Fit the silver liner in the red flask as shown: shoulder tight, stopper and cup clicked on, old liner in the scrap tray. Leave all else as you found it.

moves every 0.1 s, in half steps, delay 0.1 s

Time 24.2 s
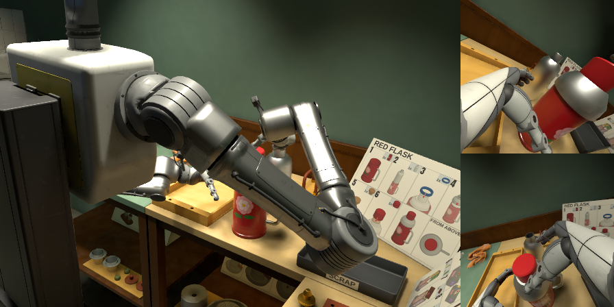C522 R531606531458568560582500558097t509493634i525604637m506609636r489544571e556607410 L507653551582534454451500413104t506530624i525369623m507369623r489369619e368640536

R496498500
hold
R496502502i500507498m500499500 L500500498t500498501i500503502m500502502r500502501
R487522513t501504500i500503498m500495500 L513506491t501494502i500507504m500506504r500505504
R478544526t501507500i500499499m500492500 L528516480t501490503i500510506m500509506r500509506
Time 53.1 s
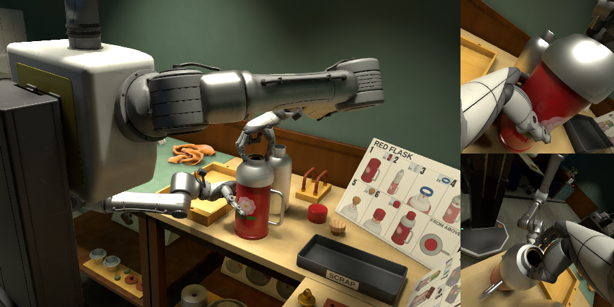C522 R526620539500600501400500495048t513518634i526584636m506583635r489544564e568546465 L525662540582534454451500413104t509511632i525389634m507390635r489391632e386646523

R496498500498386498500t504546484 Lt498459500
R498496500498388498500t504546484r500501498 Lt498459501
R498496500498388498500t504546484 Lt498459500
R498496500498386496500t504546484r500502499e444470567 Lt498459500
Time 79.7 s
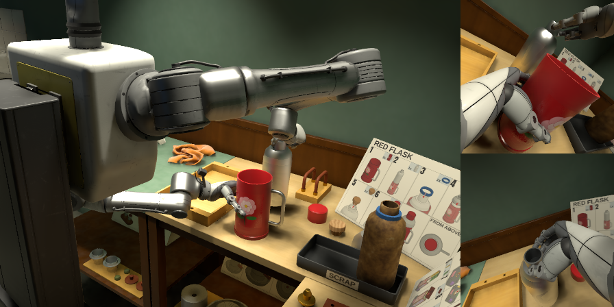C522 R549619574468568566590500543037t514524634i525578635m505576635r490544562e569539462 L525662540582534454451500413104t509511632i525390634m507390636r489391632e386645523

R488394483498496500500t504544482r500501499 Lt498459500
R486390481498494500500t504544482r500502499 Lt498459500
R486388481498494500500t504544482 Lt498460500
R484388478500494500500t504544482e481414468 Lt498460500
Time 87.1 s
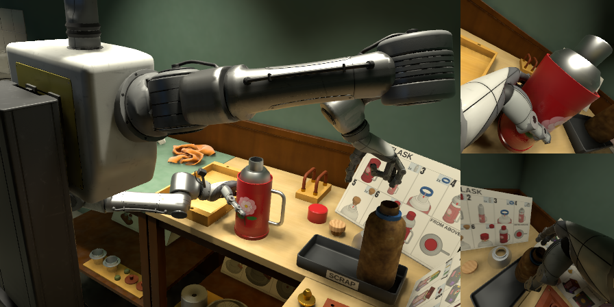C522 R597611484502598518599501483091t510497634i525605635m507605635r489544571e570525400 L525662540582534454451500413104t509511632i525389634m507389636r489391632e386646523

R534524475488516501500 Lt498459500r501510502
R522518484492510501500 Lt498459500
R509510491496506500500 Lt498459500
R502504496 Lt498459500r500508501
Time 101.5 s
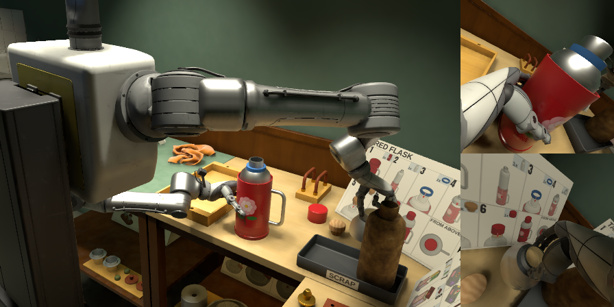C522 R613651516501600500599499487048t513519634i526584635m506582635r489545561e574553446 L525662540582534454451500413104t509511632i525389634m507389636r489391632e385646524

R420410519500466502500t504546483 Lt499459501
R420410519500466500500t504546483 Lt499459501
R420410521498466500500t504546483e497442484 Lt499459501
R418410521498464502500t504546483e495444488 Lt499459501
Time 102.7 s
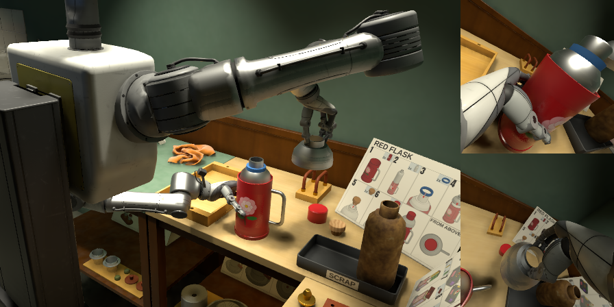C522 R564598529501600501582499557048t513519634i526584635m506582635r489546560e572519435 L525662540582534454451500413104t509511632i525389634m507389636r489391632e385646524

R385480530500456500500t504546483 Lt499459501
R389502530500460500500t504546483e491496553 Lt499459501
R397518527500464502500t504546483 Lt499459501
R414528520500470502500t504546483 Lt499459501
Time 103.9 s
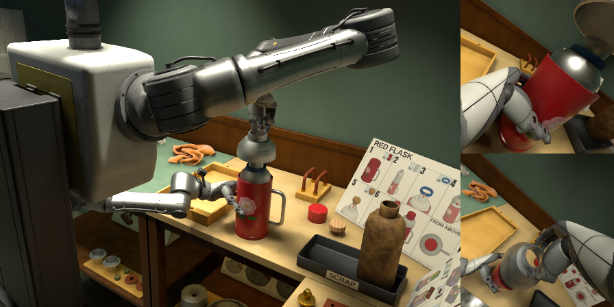C522 R526601539500600500544500590048t513519634i526584635m506582635r489546560e569520453 L525662540582534454451500413104t509511632i525389634m507389636r489391632e386646523

Rt504546483 Lt499459501
Rt504546483 Lt499459501
Rt504546483 Lt499459501
Rt504546483 Lt499459501
R498504498t504546483 Lt499459501
R498514496t503546483 Lt499459501
R498528496t503546483 Lt499459501
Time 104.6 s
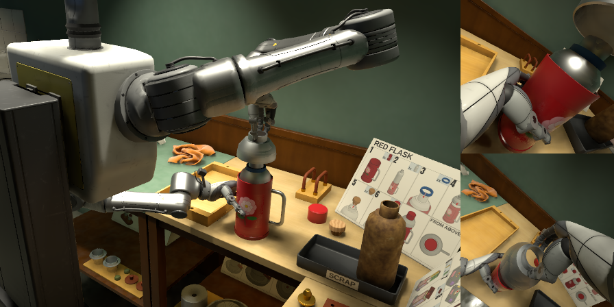C522 R526602539500600500544500590048t513519634i526584635m506582635r489546560e569521453 L525662540582534454451500413104t509511632i525389634m507389636r489391632e386646523

R496538498t503546483 Lt499459501
R496544500t503546483 Lt499459501
R498546498t503546483 Lt499459501
R498540498t503546483 Lt499459501
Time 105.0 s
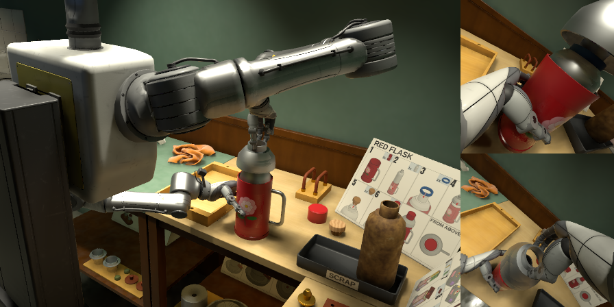C522 R526610538500600500544500590048t513519634i526584635m506582635r489546560e569525455 L525662540582534454451500413104t509511632i525389634m507389636r489391632e386646523

R496532498t503546483i497474494 Lt499459501
R496524500t503546483 Lt499459501
R498522500t503546483 Lt499459501
R498518500502498498500t503546483e497508510 Lt499459501
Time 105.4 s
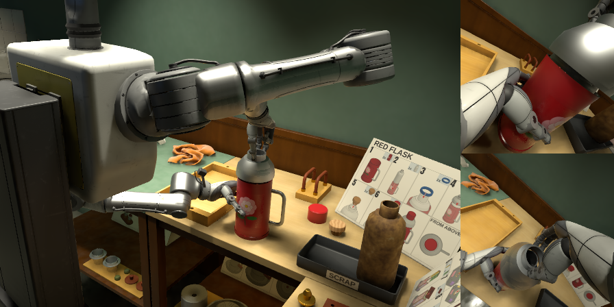C522 R526617538500600500544500590048t513519634i526584635m506582635r489546560e570530457 L525662540582534454451500413104t509511632i525389634m507389636r489391632e386646523

R496516500502500498500t503546483e499508508 Lt499459501
R496510500500512500500t503546483 Lt499459501
R498504498500528500500t503546483 Lt499459501
R498498498500550500500t503546483 Lt499459501
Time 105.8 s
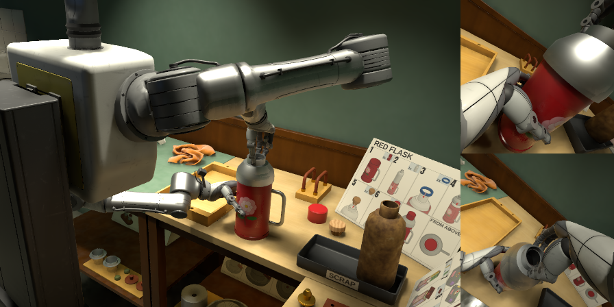C522 R526620539500600500549500587048t513519634i526584635m507582635r489546560e570532459 L525662540582534454451500413104t509511632i525389634m507389636r489391632e386646523

R498500498500568500500t503546483 Lt499459501
R498500500500586500500t503546483 Lt499459501
R498500500498598498500t503546483 Lt499459501
R498500500498606498500t503546483e454530586 Lt499459501
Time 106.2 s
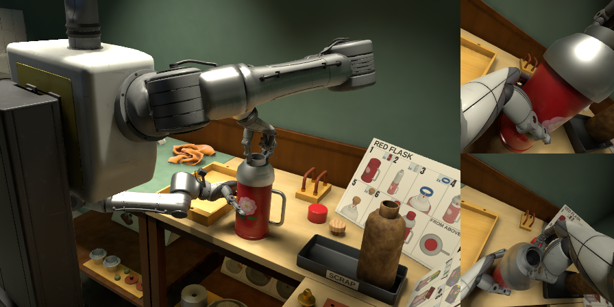C522 R526620538499600501586500552048t513519634i526584635m507582635r489546560e566536469 L525662540582534454451500413104t509511632i525389634m507389636r489391632e386646523

R498500500498608498500t503546483e446498583 Lt499459501
R498500498498610500500t503546483m500478493e434464584 Lt499459501
R498500498498610498500t503547483e437454571 Lt499459501
R500500498498608500500t503547483e449472554 Lt499459501
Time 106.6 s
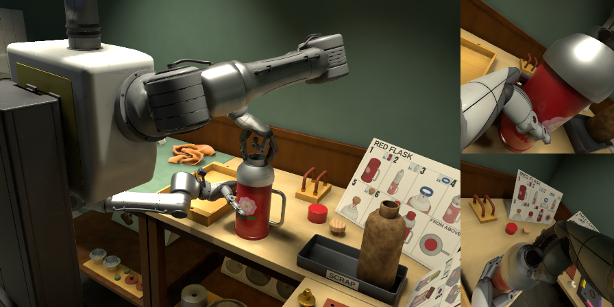C522 R526620538499600501597501477048t513518634i526583635m507582635r489546560e555536486 L525662540582534454451500413104t509511632i526389634m507389636r490391632e386646524

R502500498498608500500t503547483e464494537 Lt499459501
R502500498500610500500t503547483e478506524 Lt499459501
R502500498500610500500t503547483i496476494 Lt499459501
R502500498500608500500t503547483m499479493 Lt499459501i497538502
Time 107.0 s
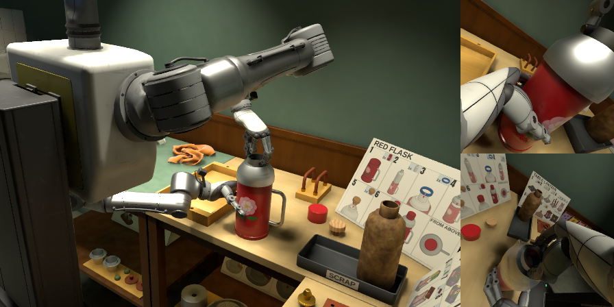C522 R526620539500600501554500416048t513518634i527583635m508582635r489546560e548533494 L525662540582534454451500413104t509511632i526389634m507389636r490391632e386646523

R504500498500608502500t504547483 Lt499459501
R502500496500610502500t504547483 Lt499459501
R502500496500610502500t504547483e536534463 Lt499459501
R502500496502608500500t504547483 Lt499459501
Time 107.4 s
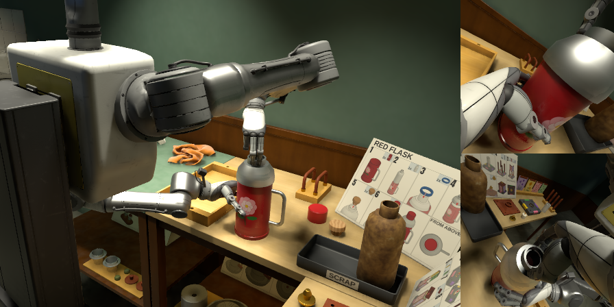C522 R526620539500600500480500402048t513518634i526583635m507582635r489546560e551541491 L525662540582534454451500413104t509511632i525389634m507389636r489391632e386646524

R502500496502608500500t504547483 Lt499459501
R502500496502608502500t504547483e555534427 Lt499459501
R502500496502610502500t504547483 Lt499459501
R502500496502610502500t503547483 Lt499459501
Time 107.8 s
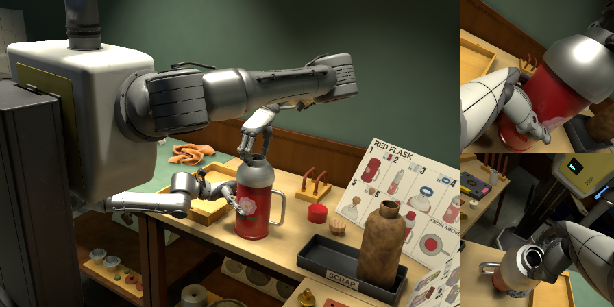C522 R526620539501600500418501443048t513518634i526583635m507582635r489546560e560546480 L525661540582534454451500413104t509511632i525389634m507389636r489391632e386646523

R502500496502610502500t503547483 Lt499459501
R502500496502610502500t503547483 Lt499459501
R500500496502608502500t503547483 Lt499459501
R500500496502598502500t503547483 Lt499459501
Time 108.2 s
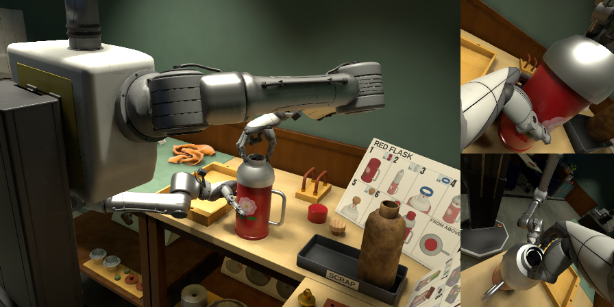C522 R526621539501600499402501517048t513518634i526583635m507582635r489546560e570547462 L525661540582534454451500413104t509511632i525389634m507389636r489391632e386646523

R500500496502580500500t503547483 Lt499459501
R500500496502550500500t503547483 Lt499459501
R498500498502522500500t503547483 Lt499459501
Rt503547483 L498500502t499459501
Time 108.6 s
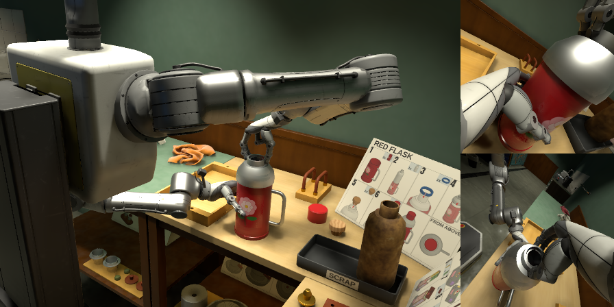C522 R526621539500600500421500561048t513518634i526583635m507582635r489546560e573541450 L525661540582534454451501413104t509512632i525390634m507389636r489391632e386646523

Rt503547483 Lt499459501
R498498500t503547483 Lt499459501
Rt503547483 Lt499459501
R498498498t503547483 Lt499459501
Rt503547483 Lt499459501
Rt503545484 Lt499459501
Rt500523495i499489498m500490497 Lt499459501
R498500496t500499500i500500501m500499500 Lt499459501
R500500496500502500500i500501500m500501500 Lt499459501
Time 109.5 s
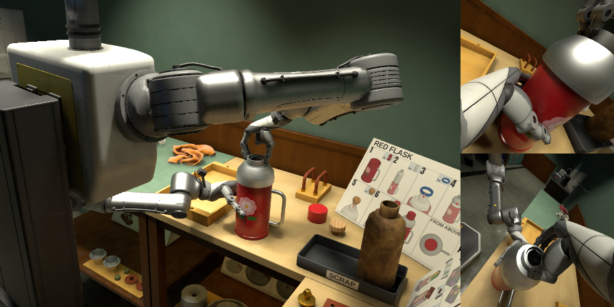C522 R526621539500600500421500561048t513518634i526583635m507582635r489546560e573541450 L525662540582534454451501413104t509512632i525390634m507389636r489391632e386646523

Lt499459501
R498496498t500500499i500500499m501500500 Lt499459501
R498492500t500499500i500501500m501500500 Lt499459501
R498488502502488498500t499495500i500504500m500504500r500500501 Lt499459501
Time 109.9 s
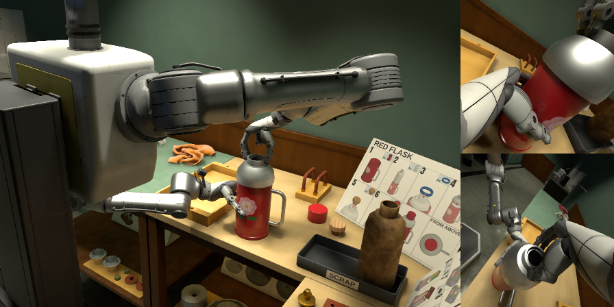C522 R526621538499600500422500562053t513516634i526586635m507585635r489546560e573541450 L525662540582534454451500413104t509512632i525389634m507389636r489391632e386646523

R498486502502474498500t499493500i500509500m500507499r500498505 Lt499459501
R498488500500452500500t499493500i500510500m500510499r500497507 Lt499459501
R498494500498432500500t499497500i500505500m500506500r500497507 Lt499459501
R498498500500414500500i500499500m500501500r500499506 Lt499459501
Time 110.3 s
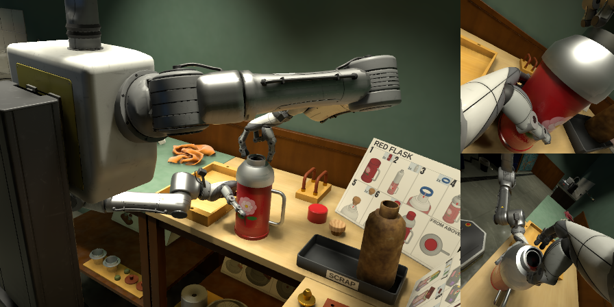C522 R526618539500600501412500547067t512510634i526594635m507592635r489544565e573543452 L525662540582534454451500413104t509511632i525389634m507389636r489391632e386646524

R498498502500402498500t500501500m500497500 Lt499459501
R496498502500396498500i500497500 Lt499459501
R496498502498392498500r500500501 Lt499459501
R496498502498392498500 Lt499459501
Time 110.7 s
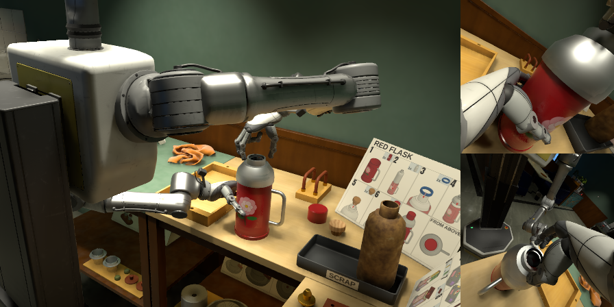C522 R527618539500600501402500483067t512509634i526593635m507593635r489543570e568548466 L525662540582534454451500413104t509511632i525389634m507389636r489391632e385646523

R496498500498392498500 Lt499459501
R496498500498392496500 Lt499459501
R496498500498392496500 Lt499459501
R496498500498392496500e450468560 Lt499459501
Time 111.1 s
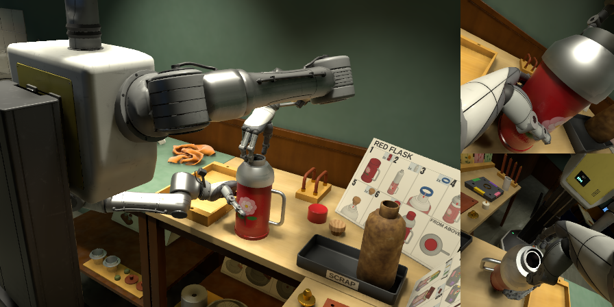C522 R526618539499600501441500419066t512509634i526592635m507592635r489543571e558546483 L525662540582534454451500413104t509511632i525389634m507389636r489391632e386646523

R498498500498392496500e451442550 Lt498459501
R498498498500392496500 Lt498459501
R498496498500390498500e468444525 Lt498459501
R500498498498392498500 Lt498459501
